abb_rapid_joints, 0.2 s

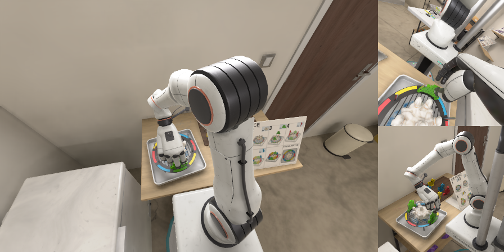R joints -22 16 117 -24 106 160, 340 134 992, -7 -4 -100, -99 -9 8, 21, tips 21 45 177, 34 87 178, 9 87 178, -14 58 85, -31 57 77. Torso joints 573. Base. Camera 16 143 1634, 62 -12 -77, -18 -98 0
MoveAbsJ [-22.4,16.2,116.7,-23.8,106.1,160.0], vmax, fine, tool0;
g_MoveTo 20.9;
Set_thumb [20.8,44.8,176.7];
Set_index [33.8,87.2,178.0];
Set_middle [8.6,86.9,178.2];
Set_ring [-14.3,58.3,85.3];
Set_little [-31.1,56.8,77.0];
Set_torso [573.1];
Set_base [0.0,0.0,0.0];

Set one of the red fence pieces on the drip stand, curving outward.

MoveAbsJ [-21.6,15.5,115.2,-26.0,109.6,158.2], vmax, fine, tool0;
g_MoveTo 21.5;
Set_thumb [20.8,44.6,176.8];
Set_index [33.8,87.9,177.9];
Set_middle [8.6,87.2,178.2];
Set_ring [-14.5,58.2,90.2];
Set_little [-30.1,56.8,82.0];
